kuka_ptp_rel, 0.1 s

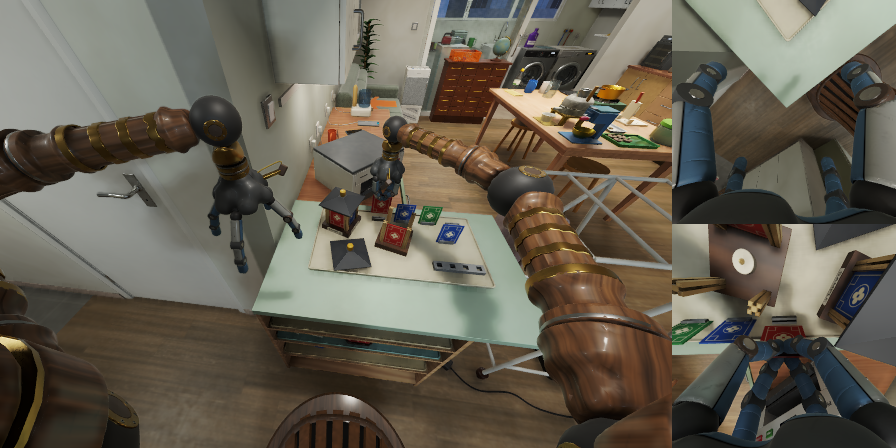R joints 21 88 -91 56 88 -87 -3, 883 -158 145, 1 0 -100, 78 62 1, 2, tips 0 -11 177, 10 -1 178, -1 11 178, -11 1 177. L joints 60 98 -76 129 105 -95 160, 515 233 296, 0 0 -100, 0 -100 0, 195, tips 0 110 179, 110 0 179, 0 -110 179, -110 0 179. Torso joints 263. Base. Camera 120 5 730, 71 3 -71, 5 -100 0

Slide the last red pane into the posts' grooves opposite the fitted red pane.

R: PTP_REL {A1 0.70, A2 1.39, A3 0.61, A4 0.74, A5 0.61, A6 -1.13, A7 2.07}
R: GRIP(0.0)
L: PTP_REL {A1 -0.01, A2 -0.03, A3 -0.13, A4 0.02, A5 -0.10, A6 0.07, A7 0.00}
SET_torso({t1 0.9})
